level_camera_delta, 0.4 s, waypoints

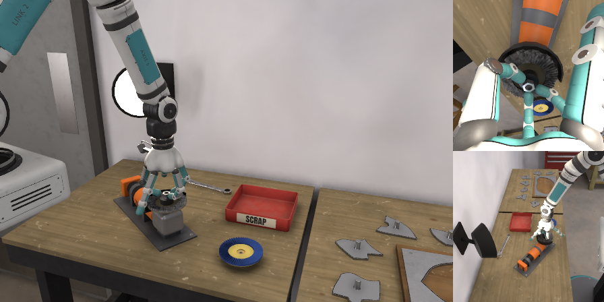R -166 493 905, 0 100 0, 99 0 -11, 27, tips 0 -22 132, 112 -36 130, 12 17 132, -12 17 132, -113 -37 129. Base. Camera 1480, 0 37 93, 100 0 0

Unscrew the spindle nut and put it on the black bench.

R500500500500595500499t500500499i501500499m500500500r500500500l500500500
